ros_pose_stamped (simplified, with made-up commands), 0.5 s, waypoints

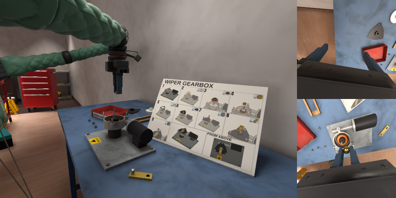R 668 -320 1083, 0 0 -100, 14 -99 0, 20. L 809 275 1124, 0 0 -100, 0 -100 0, 110. Camera 518 -903 1183, 44 87 -22, 90 -44 3
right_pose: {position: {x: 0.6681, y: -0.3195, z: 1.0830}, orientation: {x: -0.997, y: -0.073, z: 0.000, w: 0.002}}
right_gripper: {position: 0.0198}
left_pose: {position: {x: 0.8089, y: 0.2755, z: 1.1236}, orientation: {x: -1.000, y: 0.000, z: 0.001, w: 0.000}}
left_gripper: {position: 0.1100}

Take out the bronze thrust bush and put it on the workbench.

right_pose: {position: {x: 0.7086, y: -0.4220, z: 1.0451}, orientation: {x: -0.997, y: -0.083, z: -0.002, w: 0.000}}
right_gripper: {position: 0.0099}
left_pose: {position: {x: 0.8083, y: 0.2749, z: 1.1242}, orientation: {x: -1.000, y: 0.000, z: 0.000, w: 0.000}}
